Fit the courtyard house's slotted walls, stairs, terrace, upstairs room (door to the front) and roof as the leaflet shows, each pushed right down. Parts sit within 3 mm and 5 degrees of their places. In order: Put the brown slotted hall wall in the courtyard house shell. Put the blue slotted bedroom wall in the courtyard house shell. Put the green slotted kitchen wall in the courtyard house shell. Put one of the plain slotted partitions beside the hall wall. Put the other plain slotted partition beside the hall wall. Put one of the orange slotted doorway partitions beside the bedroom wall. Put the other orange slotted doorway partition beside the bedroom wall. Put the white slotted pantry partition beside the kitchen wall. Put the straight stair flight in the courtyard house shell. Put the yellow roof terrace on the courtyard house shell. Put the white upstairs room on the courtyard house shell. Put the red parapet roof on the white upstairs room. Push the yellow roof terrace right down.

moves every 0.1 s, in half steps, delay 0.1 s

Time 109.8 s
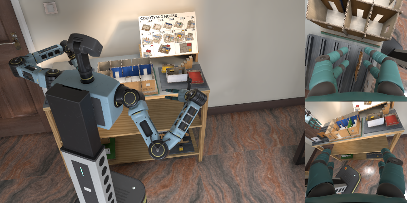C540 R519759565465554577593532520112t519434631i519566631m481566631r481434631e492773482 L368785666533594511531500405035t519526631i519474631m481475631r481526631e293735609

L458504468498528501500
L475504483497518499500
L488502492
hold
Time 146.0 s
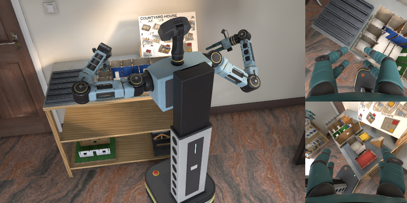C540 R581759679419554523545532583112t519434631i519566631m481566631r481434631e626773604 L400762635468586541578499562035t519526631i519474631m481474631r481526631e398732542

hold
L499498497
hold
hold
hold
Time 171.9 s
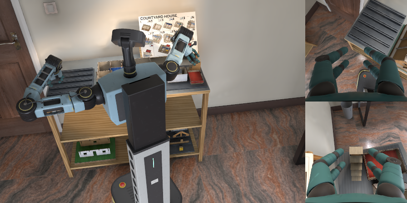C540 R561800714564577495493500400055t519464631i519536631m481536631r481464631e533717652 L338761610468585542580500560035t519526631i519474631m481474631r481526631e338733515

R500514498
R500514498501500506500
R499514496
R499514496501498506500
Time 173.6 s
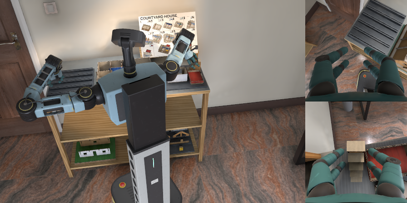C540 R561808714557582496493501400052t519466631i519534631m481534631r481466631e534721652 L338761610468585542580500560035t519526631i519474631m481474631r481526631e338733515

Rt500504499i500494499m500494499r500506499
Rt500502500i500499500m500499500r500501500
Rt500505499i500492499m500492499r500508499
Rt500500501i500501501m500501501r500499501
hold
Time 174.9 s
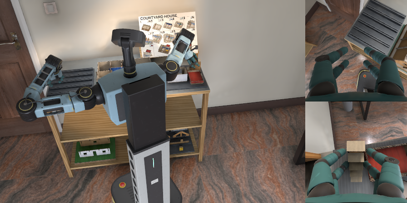C540 R561808714557582496493501400046t519469631i519531631m481524633r481476633e534721652 L338761610468585542580500560035t519526631i519474631m481474631r481526631e338733515

hold
Rm500494500r500506500
Rm500493499r500506499
R502500498
hold
Rm500494499
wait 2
Re514512497
Re527520493
Re535526489
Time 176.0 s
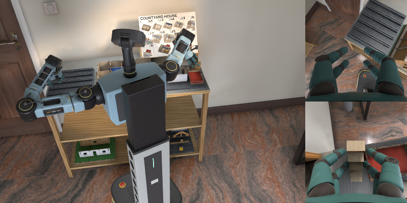C540 R561808714557582496493500400046t519469631i519531631m481523634r481477634e535721652 L338761610468585542580500560035t519526631i519474631m481474631r481526631e338733515

R502498498e531524490
R502488498e524512489
R502476498
R502462498
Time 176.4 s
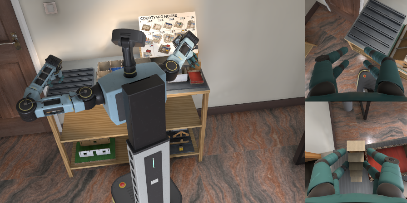C540 R561807714557582496493500400046t519469631i519531631m481523634r481477634e541724650 L338761610468585542580500560035t519526631i519474631m481474631r481526631e338733515

R500448498
R500424498
R502398498
R502376498
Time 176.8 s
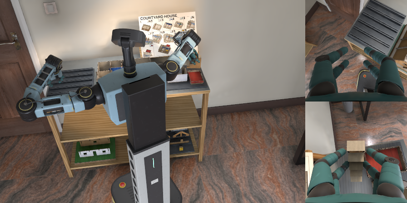C540 R561799714557582497493501400046t519469631i519531631m481523634r481477634e543721648 L338761610468585542580500560035t519526631i519474631m481474631r481526631e338733515

R501366496500498500500
R494378489498484500500e531462463
R490402480498472500500
R485434474498460498500
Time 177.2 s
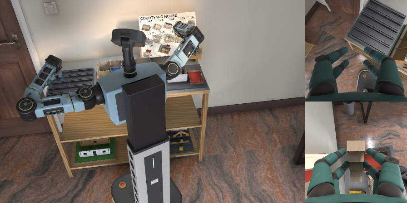C540 R560777713557582501500501400046t519469631i519531631m481523634r481477634e549713641 L338761610468585542580500560035t519526631i519474631m481474631r481526631e338733515

R484462471500454498500
R482482471500450498500
R480492469500450500500
R480498469500450500500
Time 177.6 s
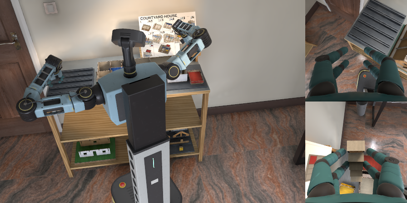C540 R558772710556582514523501403046t519469631i519531631m481523634r481477634e556713634 L338761610468585542580500560035t519526631i519474631m481474631r481526631e338733515

R478500472500448500500
R474502473500448500500
R474500473500448500500
R474500471500448500500
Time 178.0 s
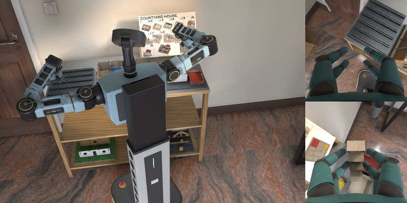C540 R555772706549582529550501413046t519469631i519531631m481523634r481477634e566720625 L338761610468585542580500560035t519526631i519474631m481474631r481526631e338733515

R475500468498450500500
R473502467498450500500
R471502467498450502500
R465502468498450502500
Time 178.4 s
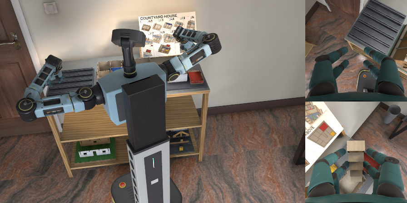C540 R550773702540582542573500431046t519469631i519531631m481523634r481477634e568712616 L338761610468585542580500560035t519526631i519474631m481474631r481526631e338733515

R459500469498450502500
R451500469500450500500
R441500471500450500500
R431500469500450500500
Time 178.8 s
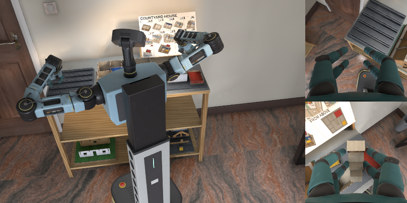C540 R543773697526582551589500454046t519469631i519531631m481523634r481477634e568707608 L338761610468585542580500560035t519526631i519474631m481474631r481526631e338733515

R416502470500450502500
R398502469500450502500
R382502471498452502500
R368500471498456500500
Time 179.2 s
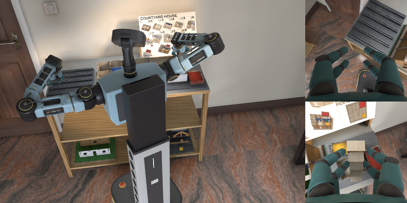C540 R526773692509582557599500483046t519469631i519531631m481523634r481477634e569706606 L338761610468585542580500560035t519526631i519474631m481474631r481526631e338733515

R360502475500462500500
R353502478500470500500e501598596
R356502484500478502500e489672620
R377500488e467736621
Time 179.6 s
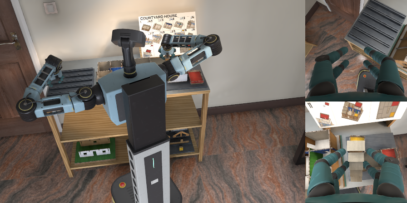C540 R505774689500582557600499501046t519469631i519531631m481523634r481477634e569713615 L338761610468585542580500560035t519526631i519474631m481474631r481526631e338733515

R400500491501494504500
R411498491
R398500490500498502500
R377498488500496500500e369600587
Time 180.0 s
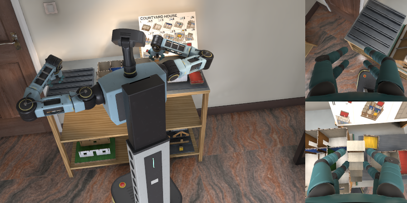C540 R489774688496582557600501505046t519469631i519531631m481523634r481477634e562748632 L338761611468585542580500560035t519526631i519474631m481474631r481526631e338733515

R359498487502494500500e364552586
R351496487502494500500e365512582
R350496485502492500500e372484573
R353498487502492500500e376464563
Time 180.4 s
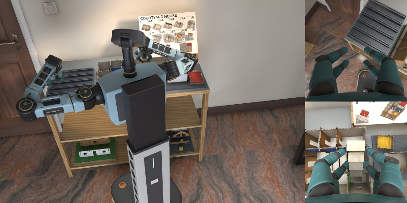C540 R463774686495582556600501508046t519469631i519531631m481523634r481477634e536760649 L338761610468585542580500560035t519526631i519474631m481474631r481526631e338733515

R361508487e390452553
R373524489502494502500e406448539
R407548492e433470522
R444572495e467496507
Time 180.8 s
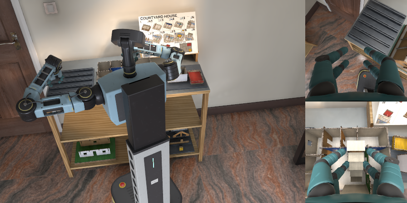C540 R444776685494582557599500511046t519469631i519531631m481523634r481477634e522754655 L338761610468585542580500560035t519526631i519474631m481474631r481526631e338733515

R477590498
R496600499
R502592500
R504574499
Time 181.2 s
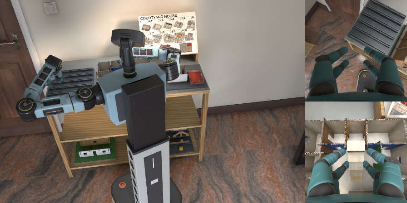C540 R438790685493582557599500511046t519469631i519531631m481523634r481477634e518755656 L338761610468585542580500560035t519526631i519474631m481474631r481526631e338733515

R504548497
R504528497
hold
hold
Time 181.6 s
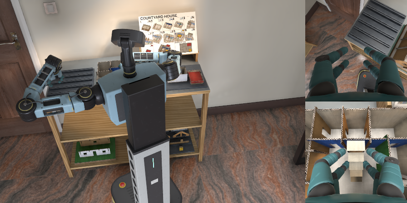C540 R439798685493582557599501512046t519469631i519531631m481523634r481477634e519758654 L338761610468585542580500560035t519526631i519474631m481474631r481526631e338733515

R502500500
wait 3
R502506502
R501514506502500500500
R502520508
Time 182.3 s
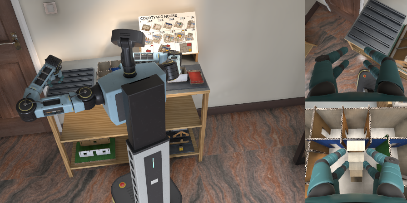C540 R439799685493582557599501512046t519469631i519531631m481523634r481477634e519759654 L338761610468585542580500560035t519526631i519474631m481474631r481526631e338733515

R501522506
hold
R502508500
hold
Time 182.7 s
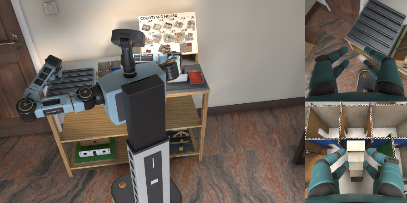C540 R438802686493581558599500512046t519469631i519531631m481523634r481477634e519760654 L338761610468585542580500560035t519526631i519474631m481474631r481526631e338733515

hold
R502500500
hold
R502500500502500498500
R498500498506500489500
R495500497512500479500e461490508
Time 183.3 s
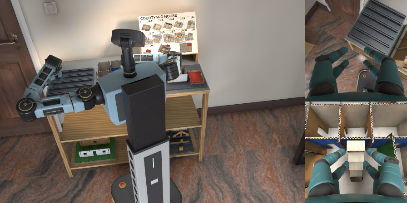C540 R438802686494581558599500512046t519469631i519531631m481523634r481477634e518760654 L338761610468585542580500560035t519526631i519474631m481474631r481526631e338733515

R495502497511500482500
R497506496e475484507
R497506495503500495500
R496504493
